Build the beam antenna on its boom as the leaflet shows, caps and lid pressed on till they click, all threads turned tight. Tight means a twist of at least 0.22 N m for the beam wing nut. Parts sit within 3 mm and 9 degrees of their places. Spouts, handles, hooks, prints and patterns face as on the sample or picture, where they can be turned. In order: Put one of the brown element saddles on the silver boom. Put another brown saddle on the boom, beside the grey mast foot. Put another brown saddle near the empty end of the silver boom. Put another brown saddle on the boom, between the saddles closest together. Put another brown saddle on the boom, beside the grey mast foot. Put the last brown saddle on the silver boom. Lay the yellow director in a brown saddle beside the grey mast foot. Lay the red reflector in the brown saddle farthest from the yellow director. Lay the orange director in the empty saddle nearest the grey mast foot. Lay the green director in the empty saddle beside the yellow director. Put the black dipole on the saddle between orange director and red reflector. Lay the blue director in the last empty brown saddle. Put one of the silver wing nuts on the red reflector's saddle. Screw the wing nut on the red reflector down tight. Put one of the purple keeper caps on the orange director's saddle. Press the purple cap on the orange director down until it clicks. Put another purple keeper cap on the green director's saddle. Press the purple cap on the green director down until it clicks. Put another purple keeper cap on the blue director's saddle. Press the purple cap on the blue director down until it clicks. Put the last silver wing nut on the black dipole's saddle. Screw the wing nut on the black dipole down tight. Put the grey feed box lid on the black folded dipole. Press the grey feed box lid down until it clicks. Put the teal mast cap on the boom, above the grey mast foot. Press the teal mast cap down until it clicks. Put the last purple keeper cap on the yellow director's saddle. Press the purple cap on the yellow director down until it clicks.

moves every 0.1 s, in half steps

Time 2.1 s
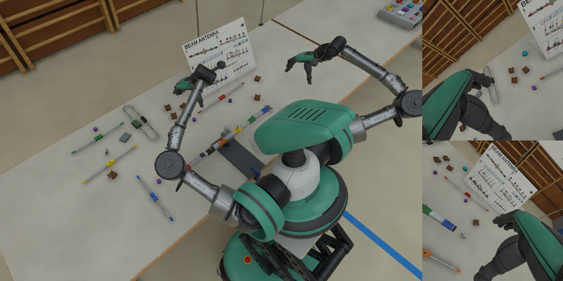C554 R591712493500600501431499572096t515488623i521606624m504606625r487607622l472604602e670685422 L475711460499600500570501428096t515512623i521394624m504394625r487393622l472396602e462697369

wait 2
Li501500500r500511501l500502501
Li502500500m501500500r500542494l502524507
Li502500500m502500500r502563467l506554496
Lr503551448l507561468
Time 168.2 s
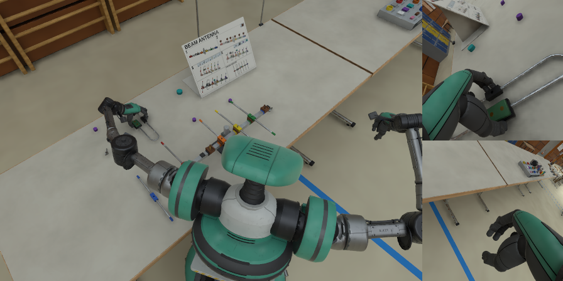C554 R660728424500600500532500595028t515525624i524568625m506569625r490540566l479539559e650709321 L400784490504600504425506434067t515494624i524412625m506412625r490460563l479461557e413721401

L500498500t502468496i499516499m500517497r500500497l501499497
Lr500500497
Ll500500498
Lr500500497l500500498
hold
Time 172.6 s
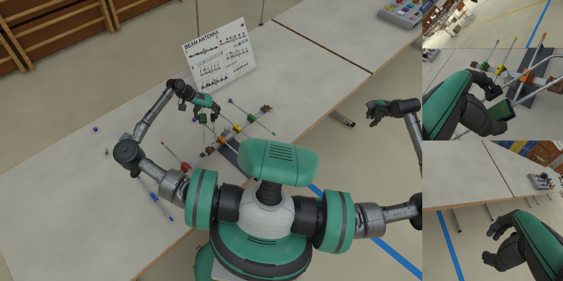C554 R660728443500600500516500599028t515525624i524568625m506569625r490540566l479539559e664709338 L489741459505600501401505489066t515494625i524413625m506413625r490458556l478458551e422712390

B512445569
B513441574
B514439577
L502498500 B515438579
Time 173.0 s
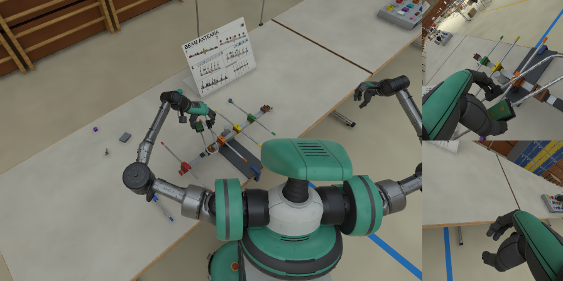C554 R655728470500600500494500600028t515525624i524568625m506569625r490540566l479539559e682709367 L485741447505600502406505467066t515494625i524413625m506413625r490458556l478458551e434712366

B514437579
B514439577
B513442574
B512446569
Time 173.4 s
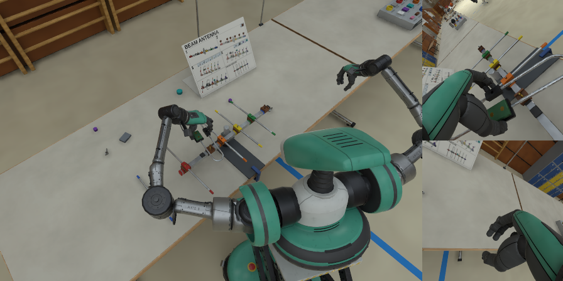C554 R644728496500600500472500596028t515525624i524568625m506569625r490540566l479539559e693709402 L483741435504600503416505447066t515494625i524413625m506413625r490458556l478458551e452712344

B510451561
B509458553
B507466543
B505474533
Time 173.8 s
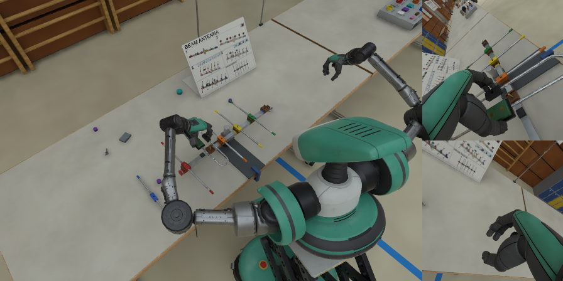C554 R633728512500600500458500591028t515525624i524568625m506569625r490540566l479539559e696709428 L483741427504600504424505435066t515494625i524413625m506413625r490458556l478458551e468712331

B503483522
B501492510
hold
hold
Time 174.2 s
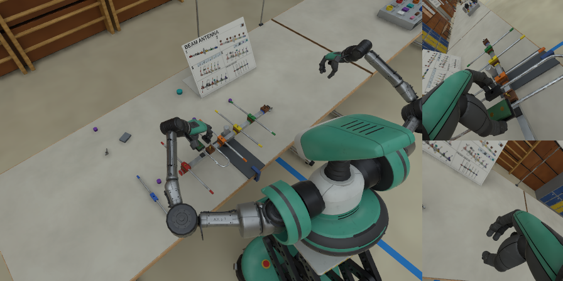C554 R631728514500600500455500589028t515525624i524568625m506569625r490540566l479539559e697709434 L483741425504600504426505433066t515494625i524413625m506413625r490458556l478458551e472712329

hold
hold
hold
hold
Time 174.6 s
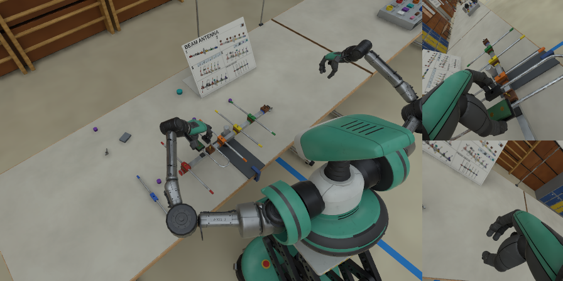C554 R631728514500600500455500589028t515525624i524568625m506569625r490540566l479539559e697709434 L483741425504600504426505433066t515494625i524413625m506413625r490458556l478458551e472712329

hold
L510506497
L518514495
L518522495
